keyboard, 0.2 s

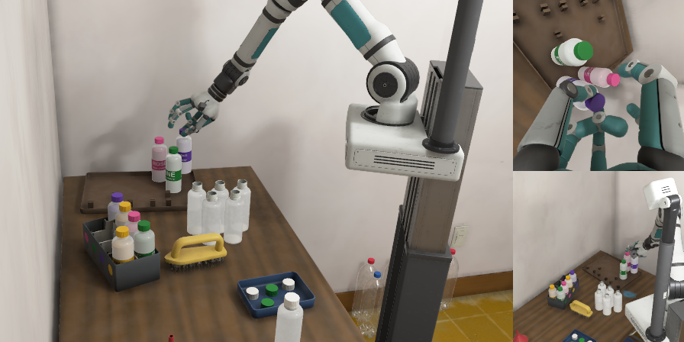R -194 666 1765, -63 77 -8, -35 -20 91, 49, tips 0 -19 147, 55 -17 147, 34 46 146, -13 18 147, 20 6 93. Base. Camera 854, 3 41 91, 100 -6 0

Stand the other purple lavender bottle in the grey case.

> x15
